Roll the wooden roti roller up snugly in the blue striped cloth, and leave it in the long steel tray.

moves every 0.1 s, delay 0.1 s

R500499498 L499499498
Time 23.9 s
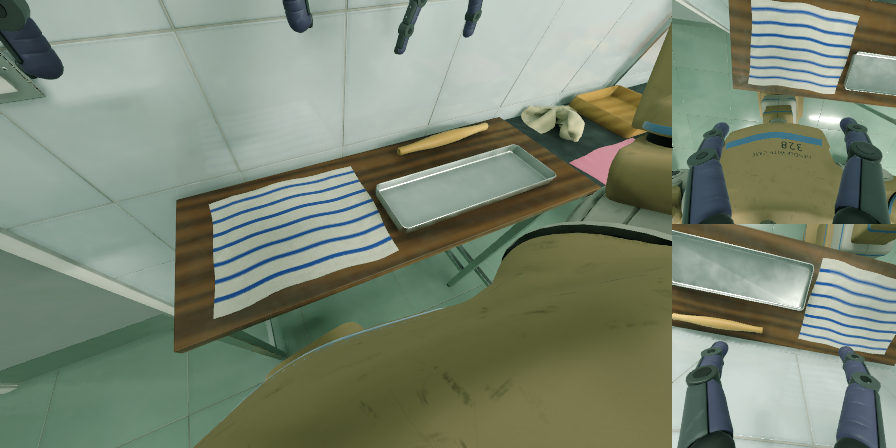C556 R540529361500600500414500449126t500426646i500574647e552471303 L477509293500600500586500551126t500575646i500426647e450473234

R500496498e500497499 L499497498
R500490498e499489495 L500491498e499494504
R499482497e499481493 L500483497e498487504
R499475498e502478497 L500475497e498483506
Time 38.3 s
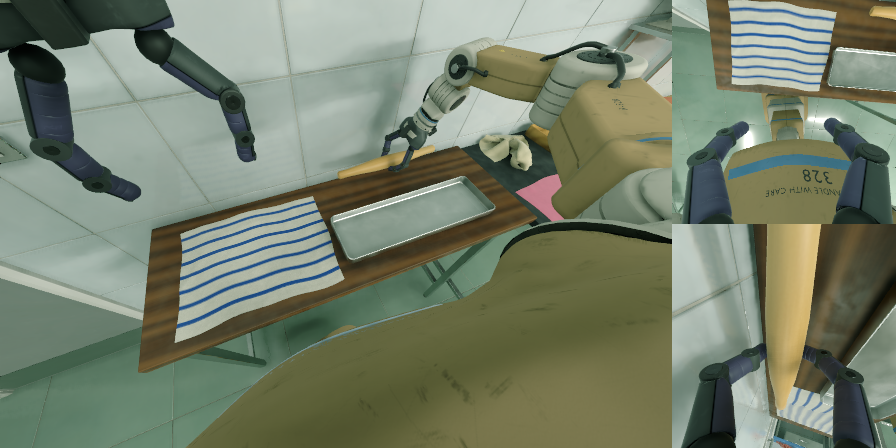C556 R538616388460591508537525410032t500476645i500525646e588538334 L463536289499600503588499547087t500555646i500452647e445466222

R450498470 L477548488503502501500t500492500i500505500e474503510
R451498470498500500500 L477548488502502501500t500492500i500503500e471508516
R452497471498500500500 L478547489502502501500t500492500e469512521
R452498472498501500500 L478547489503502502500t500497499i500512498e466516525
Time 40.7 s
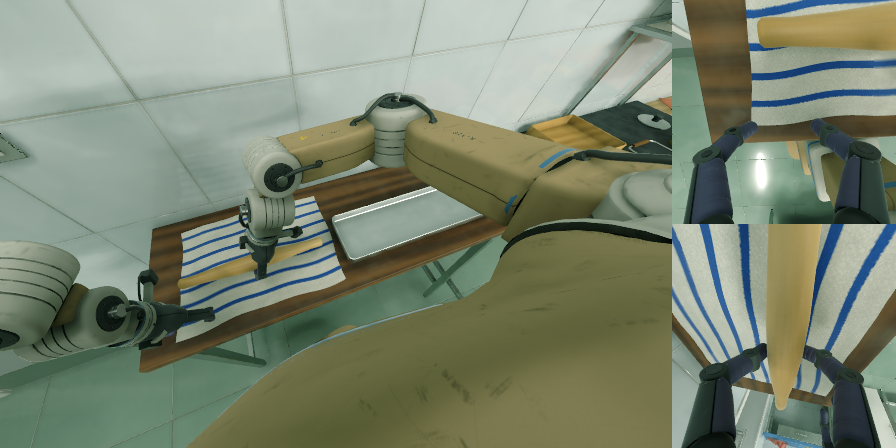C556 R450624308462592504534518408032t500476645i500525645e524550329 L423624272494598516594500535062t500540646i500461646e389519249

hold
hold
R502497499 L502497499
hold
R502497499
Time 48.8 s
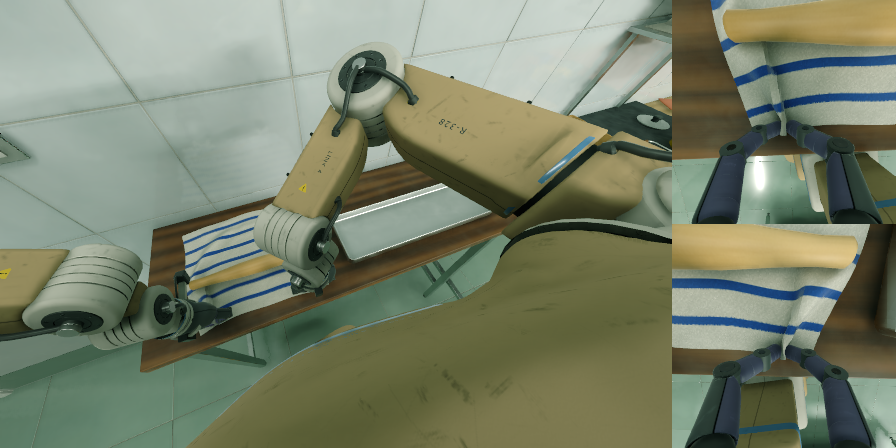C556 R487634296494599516594500535001t500490644i500507644e511535323 L431633276494598517594500535001t500510644i500492644e394531255

R501488500t500501500i500500501 L501488499t500496499i500506498
R500487501 L501486500
R500487502 L500486502
R500487503 L499488503t500495498i500507497
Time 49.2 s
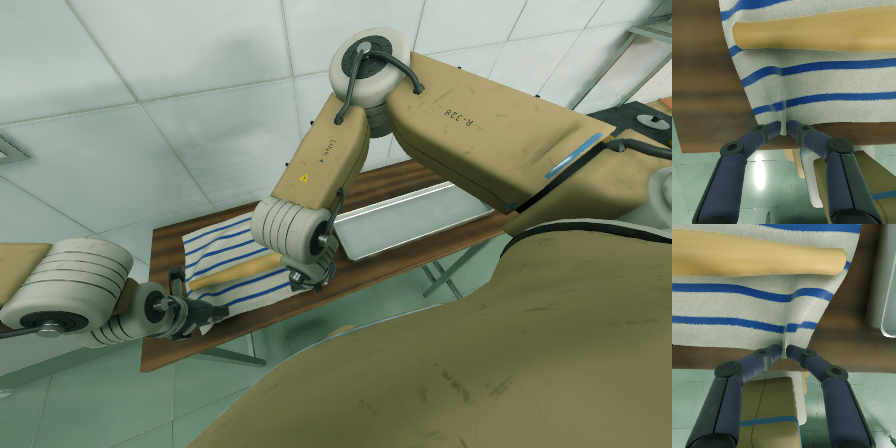C556 R486629296494599516594500534001t500490645i500508645e512532323 L431629276494598517594500535001t500510645i500492644e394528255

R500491502t500501500 L500492502
hold
hold
Ri500498500
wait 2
R500496505t500502500i500498499 L498495505
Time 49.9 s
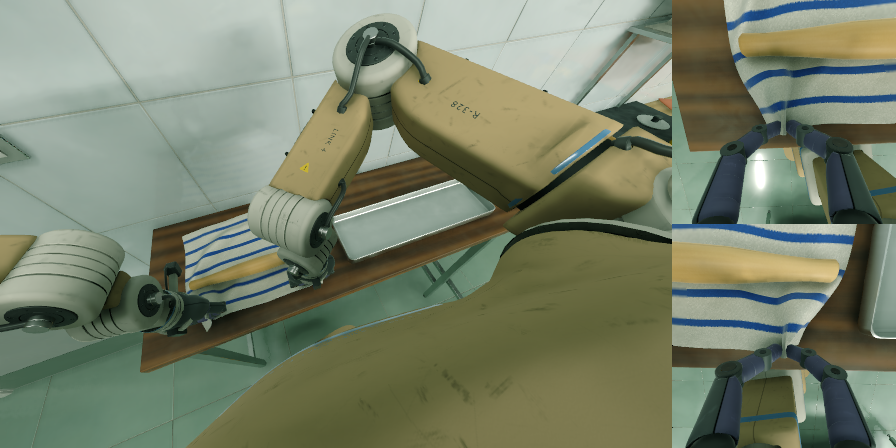C556 R486626297494599516594500534001t500490645i500508645e513529323 L430627277494598516594500535001t500510645i500492645e394525254

R498490515499500500500 L493490514499500500500
R495486525 L488486523498500499500
R494484533498500499500i500497499 L485484529497501499500
R493486536496500498500 L484486533497500499500
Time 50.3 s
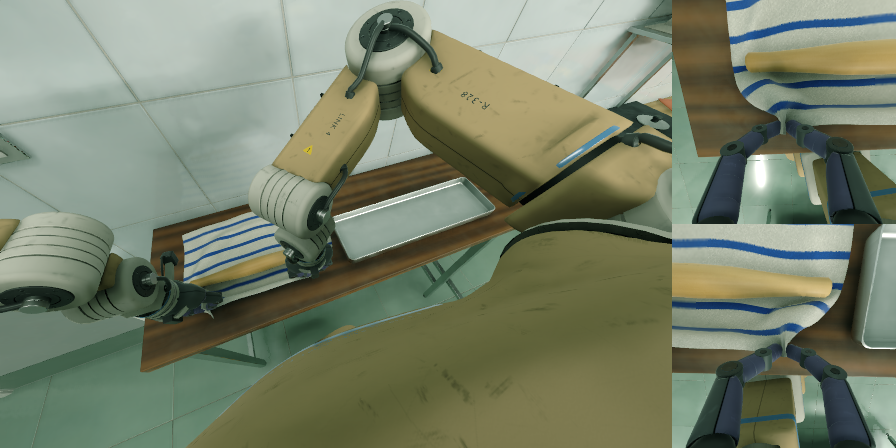C556 R485623303494599515594500534001t500490646i500508645e517526327 L427624282495599515594500535001t500510645i500492645e393523253

R492490536495500498500t500503499 L484490533496500499500
R492496534495500498500t500505498i500497499e514497507 L485495531495500498500
R492501532495500498500t500506498i500496499e508500504 L486500530495500498500
R492506528496500498500t500507497i500495498 L488507526496500499500
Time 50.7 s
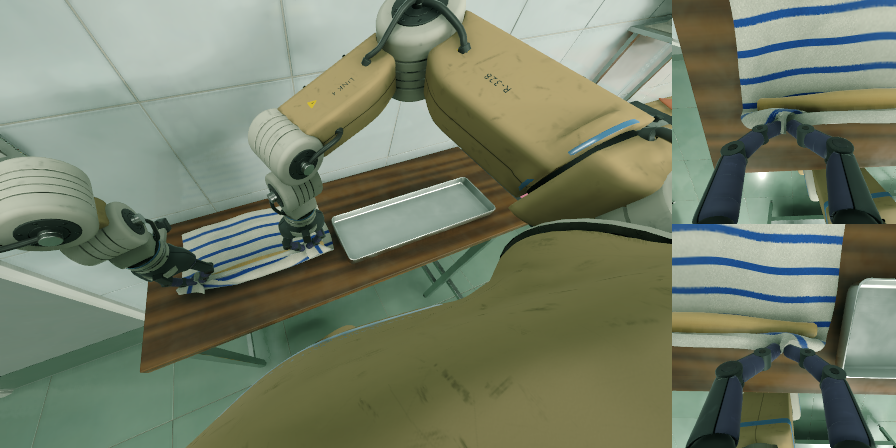C556 R481619318497600508594500534001t500489646i500507645e525523331 L421619296497600509594499534001t500510645i500493644e394521253

R493510524497500499500t500507497i500493497 L490511523497500499500
R495515518497500499500t500508497i500492497 L492515518497500500500
R497518513497500499500 L495517513497500500500i500506498
R498518509 L497518507498500500500
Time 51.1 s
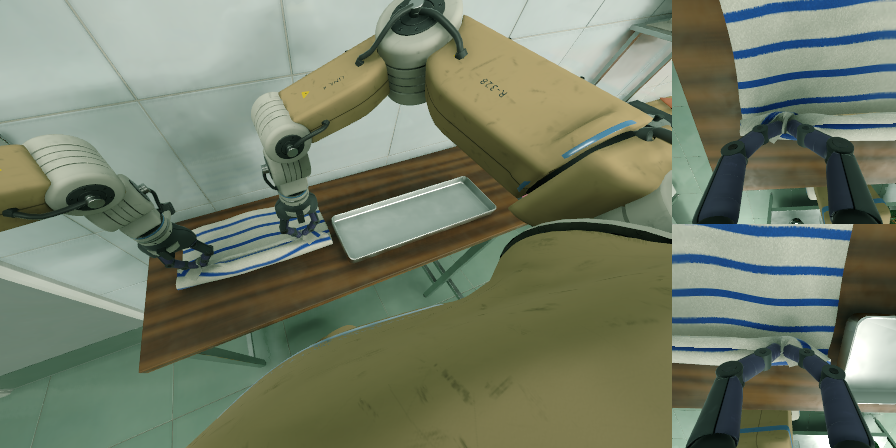C556 R477623328499600502594501534000t500489646i500506645e525526331 L417623306500600503594499534001t500511645i500493644e401526259

R499517504499500499500t500509496i500492496 L498517503499500500500
R501513501t500507497i500494497 L498513500t500496498i500504498
Rt500501498i500502499 Lt500501499i500497500
Rt500494500i500510501 Lt500506501i500490502
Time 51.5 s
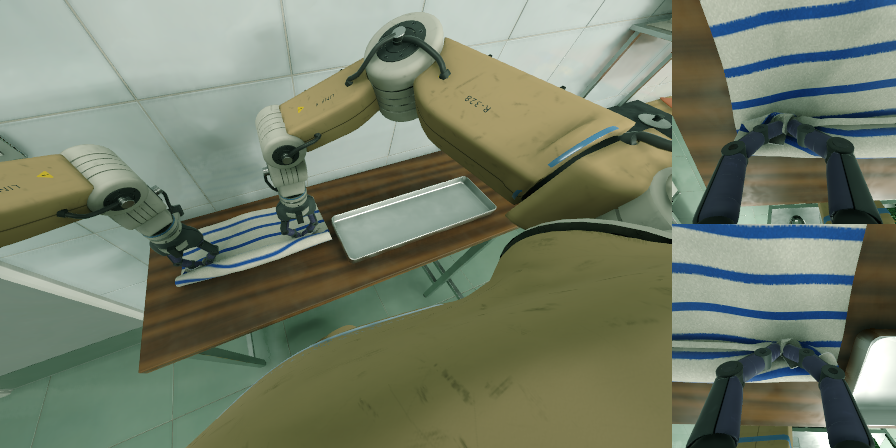C556 R476630331500600499594500535000t500489646i500506645e523531330 L416630309501600500594499534001t500511645i500494644e406531262

Rt500493500i500512502 Lt500507501i500488502
Rt500492501i500511502 Lt500506501
Rt500496500i500506501 Li500495501
Rt500499500i500502500
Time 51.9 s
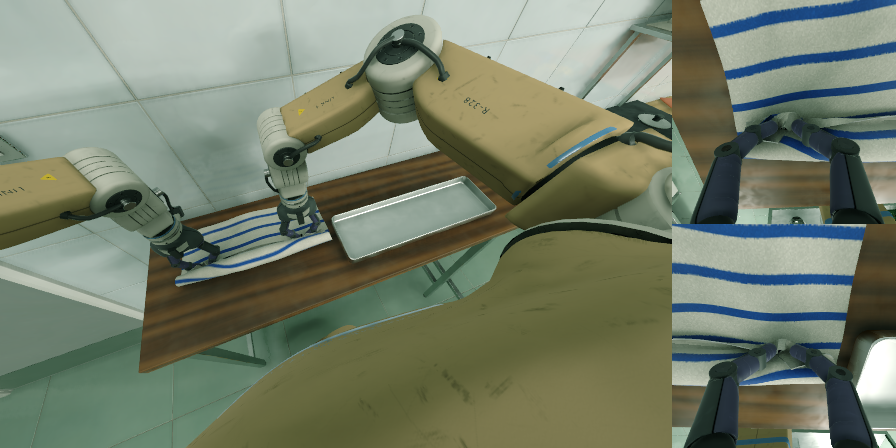C556 R477630331500600500594500534017t500482646i500516647e523531330 L415630309500600501594500534017t500518646i500484646e406532262

Ri500501500 Lt500502500i500498500
R500491499t500499500i500502500 L501491499t500503500i500498500
R500479501t500499500i500501500 L500480501t500501500i500501500
R503471505499506502500t500487500i500512500 L502471502501496495500t500498500i500503500
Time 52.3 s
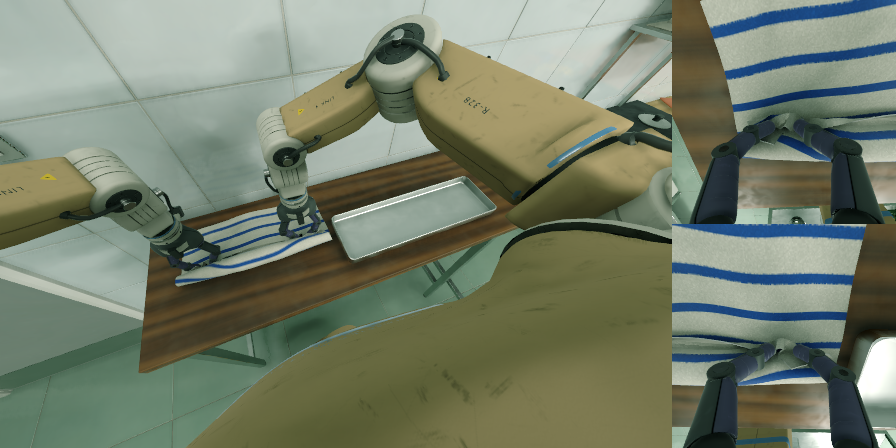C556 R477629331500600500594500535021t500481646i500519647e523530330 L416629309500600500594500534022t500520646i500481646e406531262

R508467508498514504500t500478500i500522500 L507466502504489488500t500494499i500508498
R511473510497522506500 L511472501507484481500t500492497i500511496
R514483510496527507500 L514483499509480476500t500498500i500501500
R517490510496530508500 L515489498510478473500t500499500i500501500
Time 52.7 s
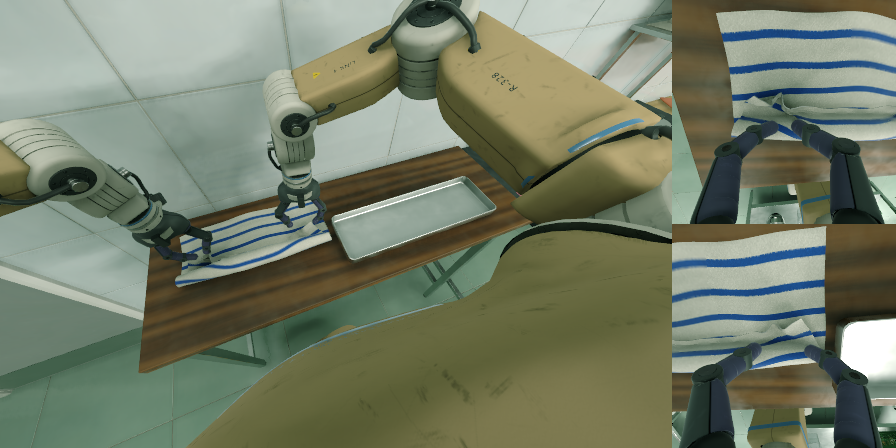C556 R479618334494600498598506517057t500462646i500536647e531524334 L418618311515599507587484546011t500515645i500488645e397525256

R517492509496530509500 L516491497510478472500t500504502i500495503
R517492509496530509500 L517491497511478472500t500499500i500502500e463530458
R517492509496529508500 L517492498511478473500t500502501i500498501
R517492510496530509500 L518493498510476473500t500500501i500498501
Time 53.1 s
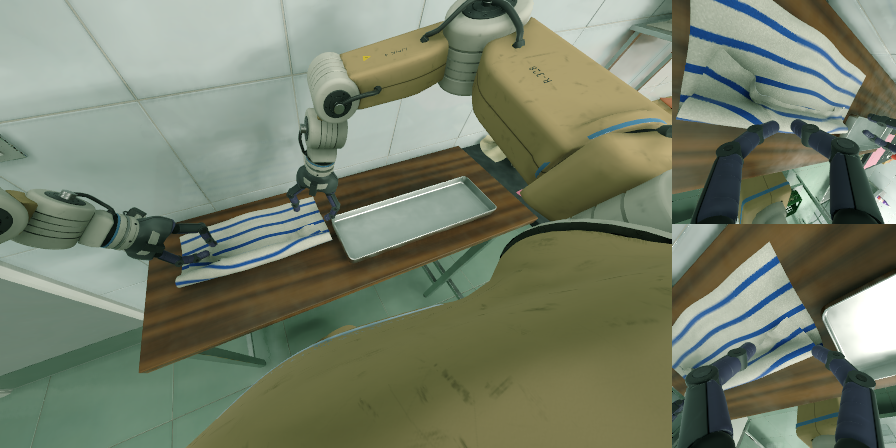C556 R485614339481598498595518473065t500459646i500541647e549526339 L426613311545584530556447564013t500516645i500487646e379535239

R517492509496530509500 L518494498509476474500
R517492509495529508500e535504500 L520497498508474477500
R517492509496529509500e530503497 L522501499506470480500
R517492509496530509500 L523505501504467484500
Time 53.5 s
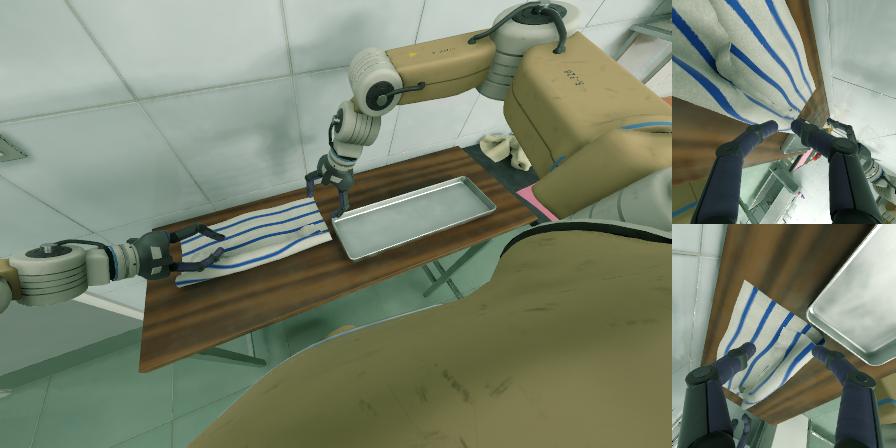C556 R492611344468595503571526435066t500459646i500541647e565529340 L433611312555560558509427568014t500516646i500485647e372550223

R517493509496530509500 L524508501501466487500
R514493508496526507500 L525509502499466489500
R511494506497520506500 L526509502498465489500
R506496503498512503500 L522509501498469491500e537544517
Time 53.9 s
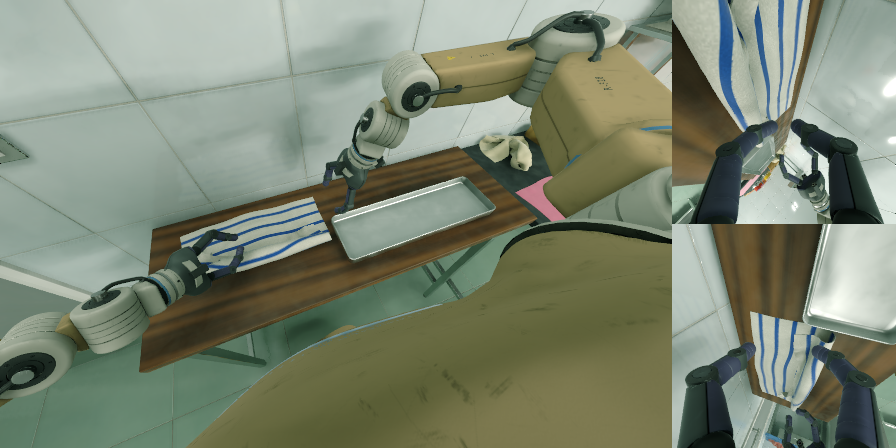C556 R498608348460591513534528410066t500459646i500541647e578531338 L442613313532550581463428559014t500516646i500485647e377567220

L518508500498475493500e537537517
R500498500500501500500 L511505500498484496500
hold
L502500498
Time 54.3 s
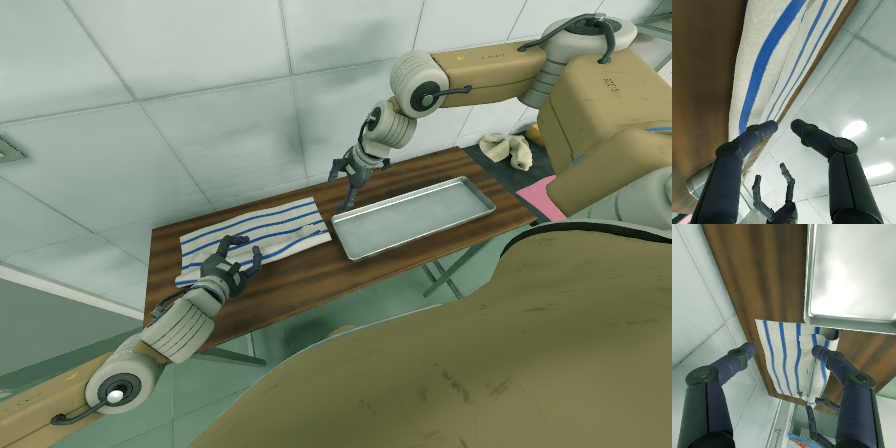C556 R499608349459590516524527407066t500459646i500541647e580531337 L448616314507551586437436543014t500516646i500485647e390581225

hold
hold
hold
hold
R499498498
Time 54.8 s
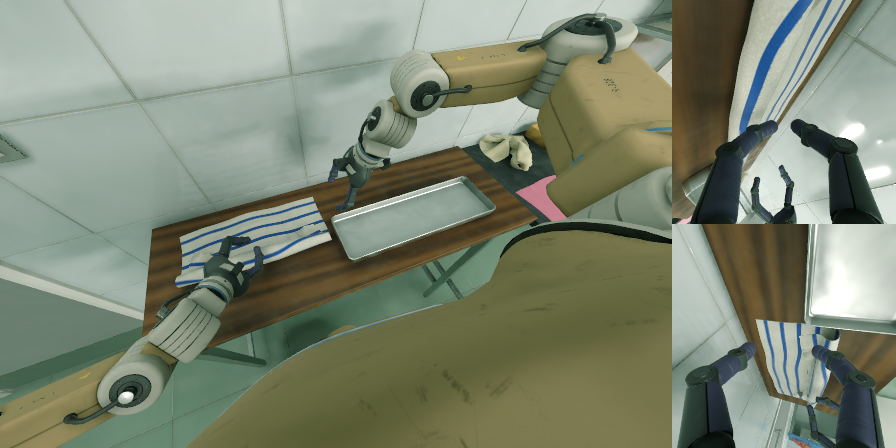C556 R499608349459590516524527407066t500459646i500541647e580531337 L449617314506551586436436542014t500516646i500485647e391582226

L499499498
R499498498
R499499498
hold
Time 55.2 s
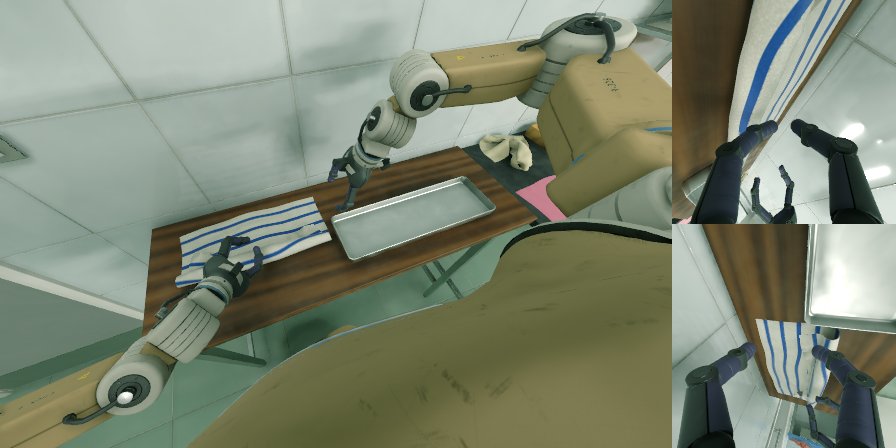C556 R499607349459590516524527407066t500459646i500541647e580531337 L448617314506551586436436542014t500516646i500485647e391582226

hold
L500509500
L499517503
L497513507
L495504511
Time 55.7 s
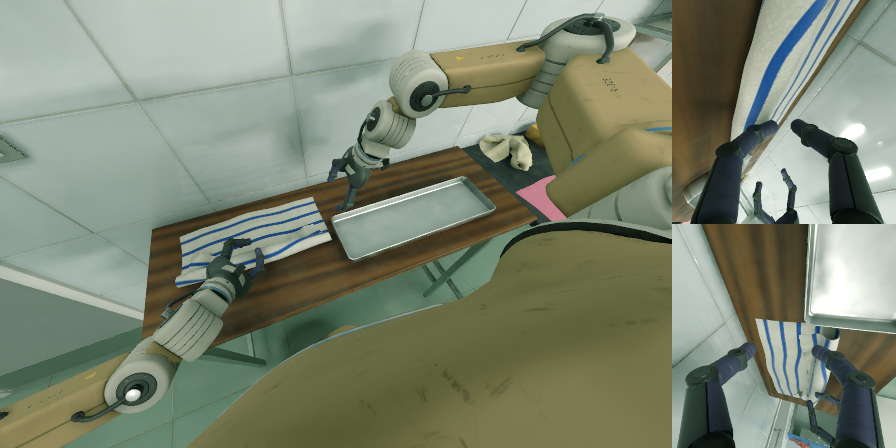C556 R499608349459590516524527407066t500459646i500541647e580531337 L448621315506551586436436542014t500516646i500485647e392583225

L492501517
L490500522i500496501
L489500524i500494501
L489502524i500492502
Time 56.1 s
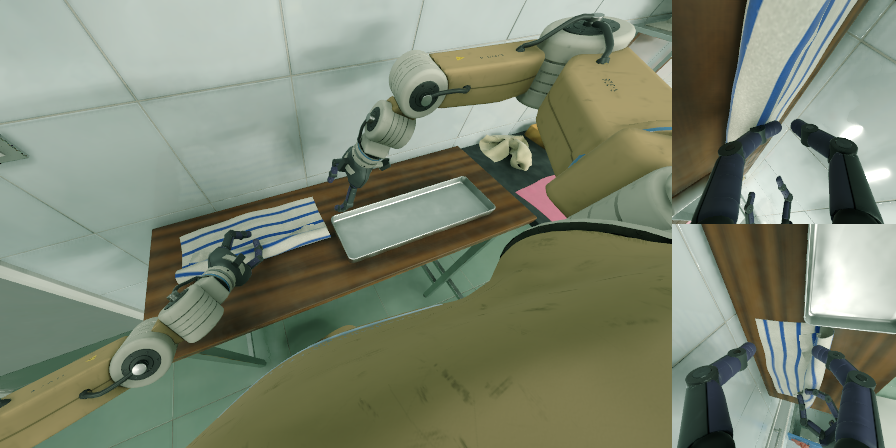C556 R499608349459590516524527407066t500459646i500541647e579531338 L446621323506550586436436542010t500516646i500490645e392582228

L489503525i500491502
L489504524i500490503
L490505520i500489503
L493504515i500488503
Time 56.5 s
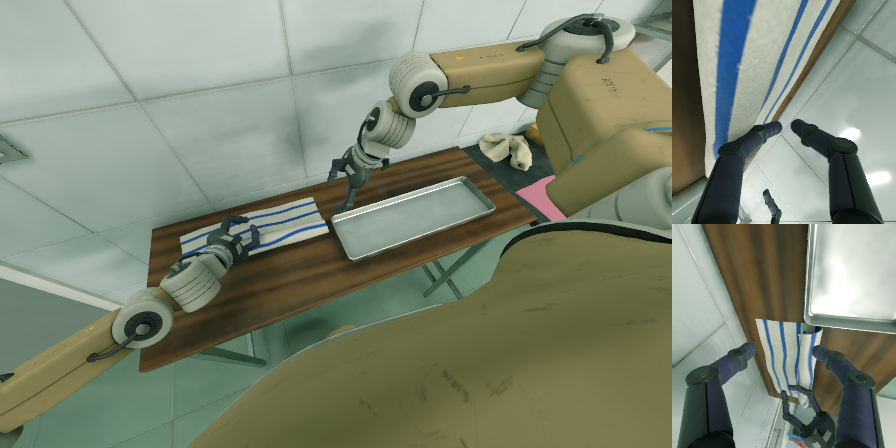C556 R499608349459590516524527407066t500459646i500541647e579531338 L442621334506551586436436542009t500516646i500490645e393580233

L496496507i500488503
R500498498 L499488499i500489502
L504484487
L509485476i500501500
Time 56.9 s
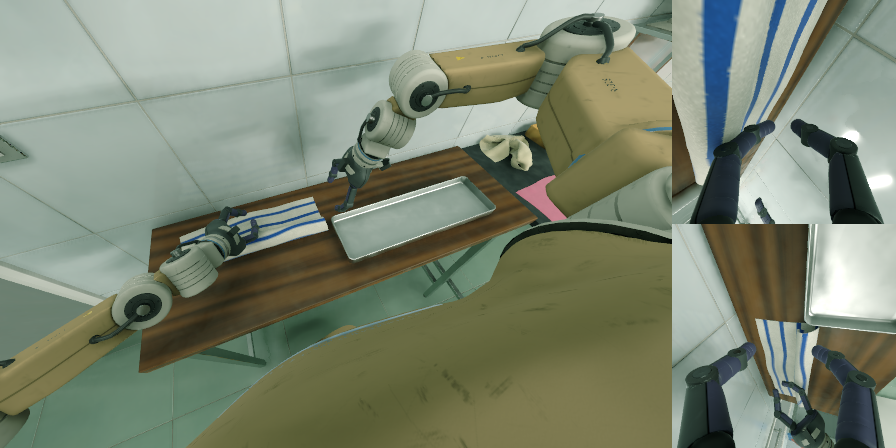C556 R499608349459590516524527407066t500459646i500541647e580531337 L440620338506551586436436543020t500516646i500480648e394579235

L510493470i500506499
L510498471i500507499
L506499482i500505499
Li500503499
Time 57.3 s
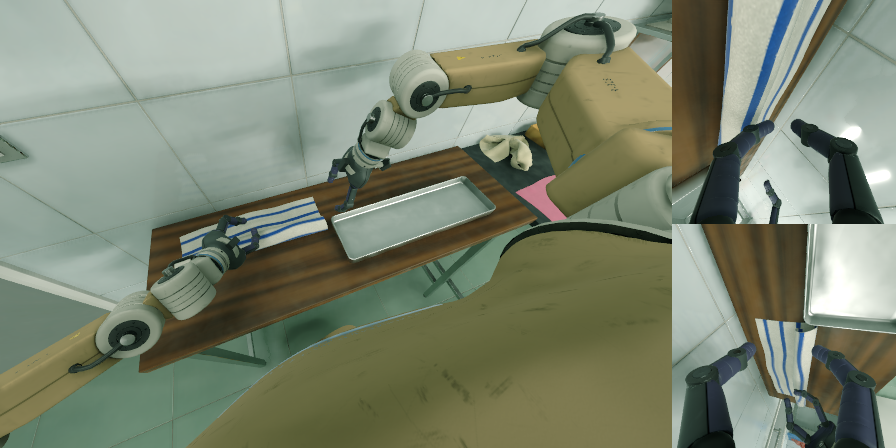C556 R499607349459590516524527407066t500459646i500541647e580531337 L444617327506551586436436542017t500516646i500482648e391580230

hold
hold
L499509500
L498517503
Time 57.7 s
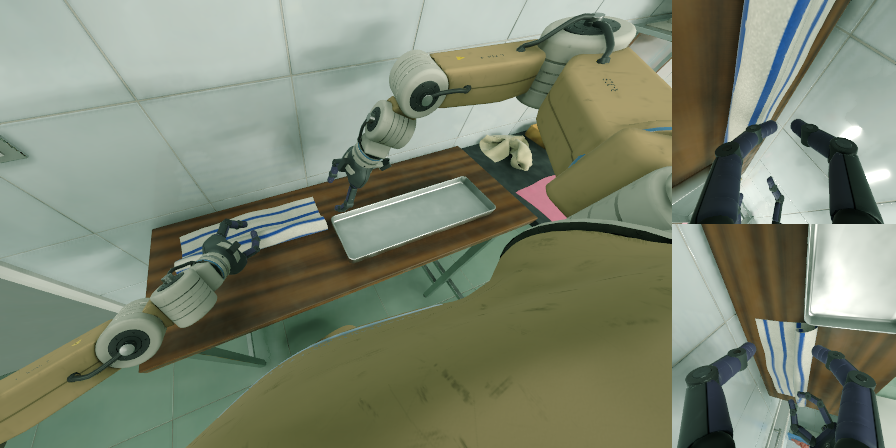C556 R499608349459590516524527407066t500459646i500541647e580531337 L444617326506551586436436542015t500516646i500485647e391580229

L496514507
L495504511
L493501516
L491499521i500494502
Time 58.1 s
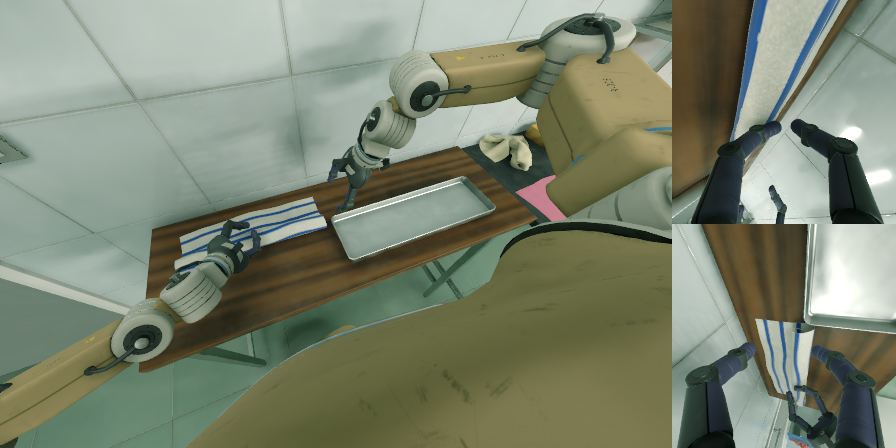C556 R499608349459590516524527407066t500459646i500541647e579531338 L443622329506550586436436542010t500516646i500490645e393581230

L490500523i500493503
L490501523i500491503
L490502523i500489503
L490504522i500488503
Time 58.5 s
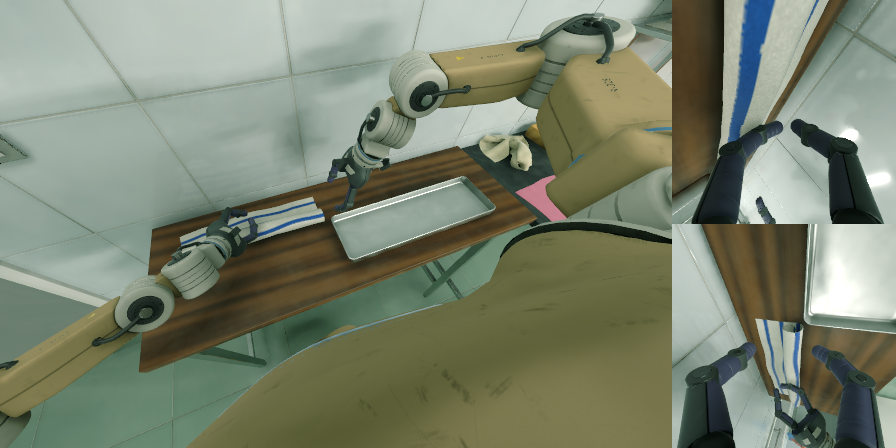C556 R499608349459590516524527407066t500459646i500541647e579531338 L440621339506550586436436542008t500516646i500491645e395579235

L491504519i500487503
L494503514i500487504
L497496507i500487503
L499489500i500487503
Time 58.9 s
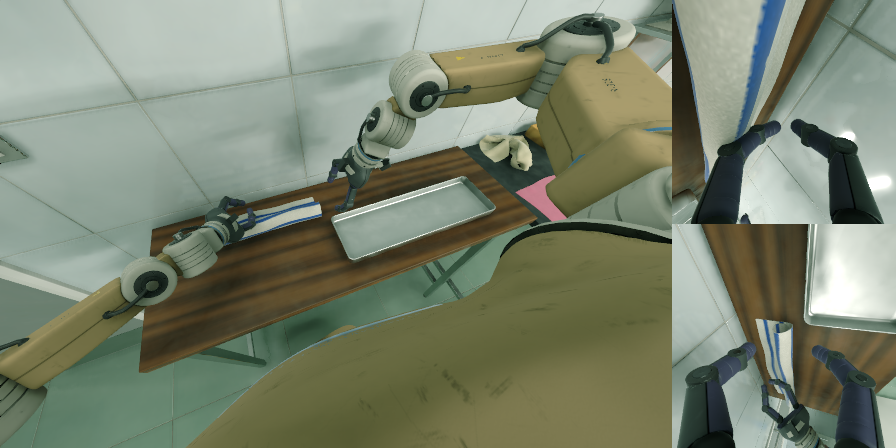C556 R499608349459590516524527407066t500459646i500541647e580531338 L436621348506551586436436543012t500516646i500488646e398577240

L503486489i500491501
L507486478i500499500
L510492471i500506498
L510497472i500508498e492502489
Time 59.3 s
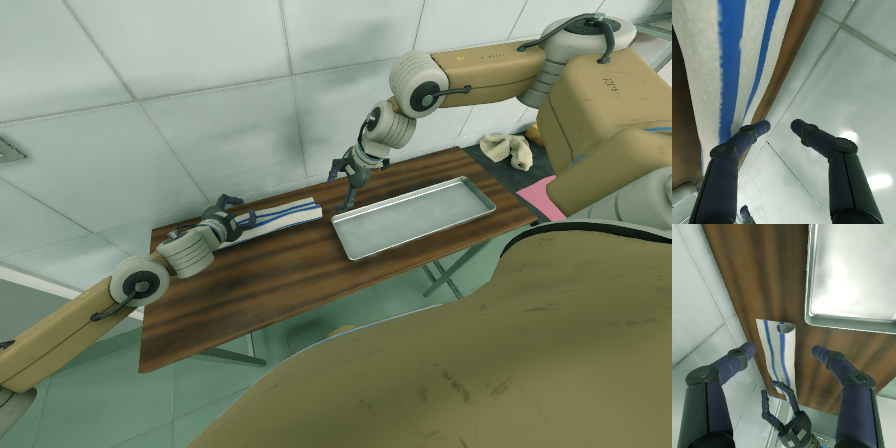C556 R499608349459590516524527407066t500459646i500541647e580531337 L438617344506551586436436543023t500516646i500476649e395577238

L506499483
L502499493i500504499
hold
hold
